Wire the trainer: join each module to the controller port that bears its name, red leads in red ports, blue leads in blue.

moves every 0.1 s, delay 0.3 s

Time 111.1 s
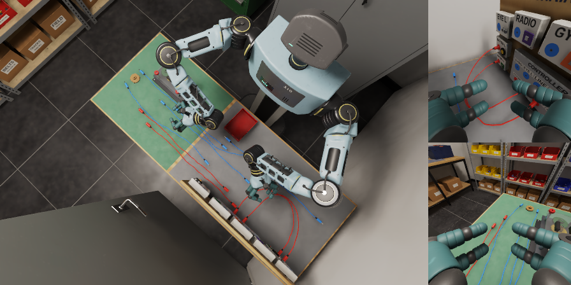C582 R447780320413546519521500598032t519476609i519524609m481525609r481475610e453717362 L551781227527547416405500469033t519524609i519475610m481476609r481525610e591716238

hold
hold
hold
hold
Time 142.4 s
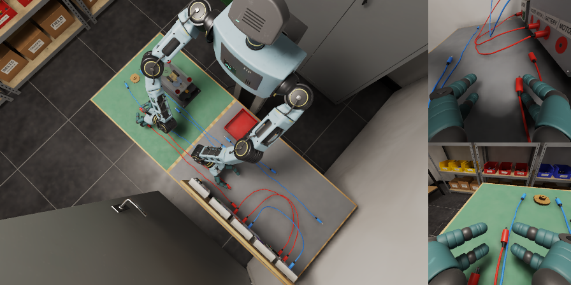C582 R396827338423547544550500587032t519476609i519524609m481524609r481476609e432744365 L517831250570546446434516427073t519544631i519455631m481455630r481546631e531749277

L490496483492514508500t500498499i500503499m500503499r500498499
L492498486494512507500t500490495i500516492m500515492r500484492e507498494
L495498491496508505500t500498498i500502498m500502498r500498498e507501495
Li500499498
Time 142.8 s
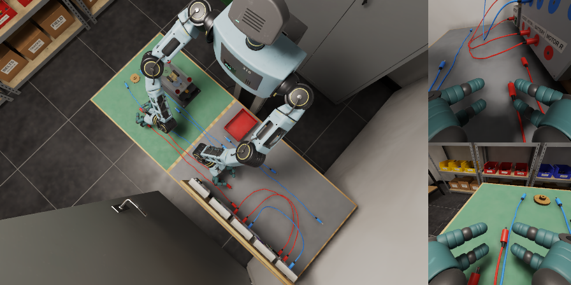C582 R396827338423547544550500587032t519476609i519524609m481524609r481476609e432744365 L515827246563547438427509433039t519527612i519472613m481473612r481528613e532745273

L500499499499501501500i500495500r500504500
hold
Lm500499500
hold
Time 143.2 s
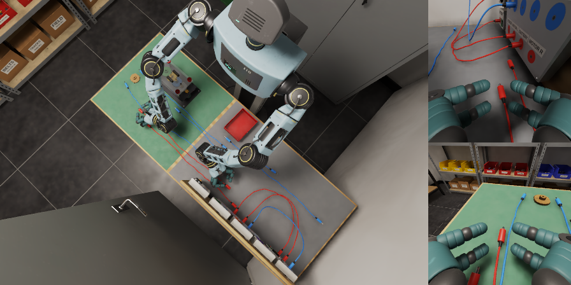C582 R396827337423547544550500587032t519476609i519524609m481524609r481476609e432744365 L512827242552547429419500441029t519523609i519478610m481478609r481522610e534744271

R500502502t500505500i500495500m500495500r500505500 L502501499t500495500i500504500m500505500r500494500
R500505503 L503505495
R499509504500499500500t500505500i500495500m500495500r500505500 L504509490t500495500i500505500m500505500
R499511504t500504500i500495500m500495500r500505500 L505512487t500496500i500505500m500504500r500496500e505512504
R499512504t500505497i500493496m500493496r500508496e506512503 L505513488500501500500t500495497i500507496m500507496r500493496e506514504
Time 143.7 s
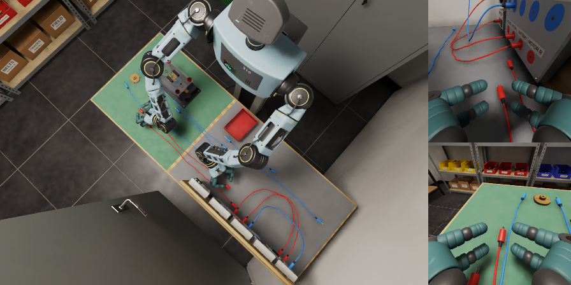C582 R396827338423547544550500587030t519477609i519524609m481523609r481477609e432745365 L512827242552547429419500441031t519523609i519476609m481477609r481523610e534744271

R500512504500499500500t500502500i500498500m500498500r500502500e506514503 L505512490t500498500i500503500m500502500r500498500
R500512504t500505497i500493496m500493496r500507496e507514503 L503511493
R500511503t500499502i500501502m500501502r500498502 L502511497r500502501
R500509501 L501509499e501511507
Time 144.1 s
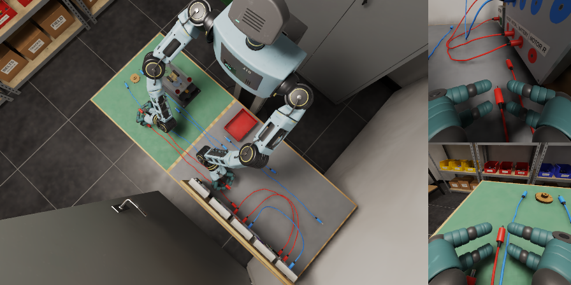C582 R396831339423547543549500587017t519483609i519517608m481517609r481484609e433747365 L514831238552547429420500441018t519516609i519483609m481483609r481516609e535747272

R501506501m500503502 L501506501e503510505
R499502501t500499500 L501503501t500495500i500505500m500505500r500495500e503508503
R495501503r500498501 Lr500495500
R492501504 Lt500495500i500505500m500505500r500495500
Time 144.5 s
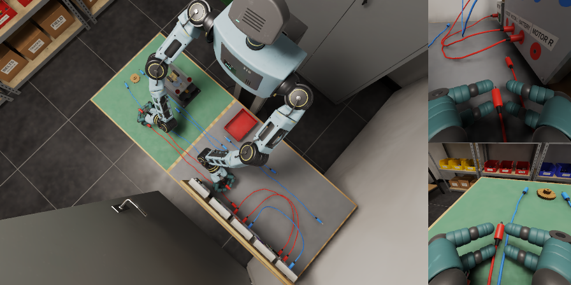C582 R395835339423547543548500587014t519485609i519515608m481515608r481486608e435751366 L514835236552547429419500441016t519516609i519484609m481484609r481516609e536751274

R490501504m500501501r500498501 Lt500495500i500505500m500505500r500495500
R491500504m500502501 Lt500495500i500505500m500499500r500501500
Lt500495500i500505500m500499500r500501500
R497500502500500501500m500502502r500498502 Lt500496500i500505500
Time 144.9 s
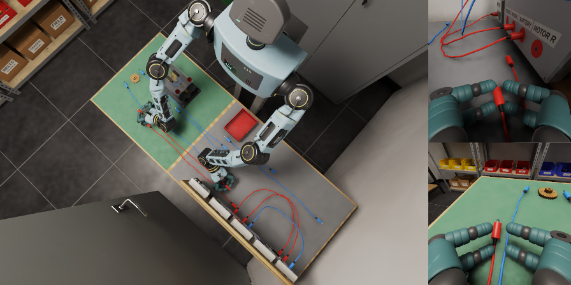C582 R394835340423547543548500588016t519484609i519516609m481515608r481485608e435751366 L514835236552547429419500441007t519511609i519488609m481487609r481513609e537752274

Lt500496497i500506495m500509495r500491495
Rt500505500i500495500m500496501r500503501 Lt500495494i500510491m500513492r500487492
Rr500504501 Lt500498497i500505495m500508496r500492496
Rt500505500i500495500m500495500r500505500 Lt500496497i500507495m500509495r500491495
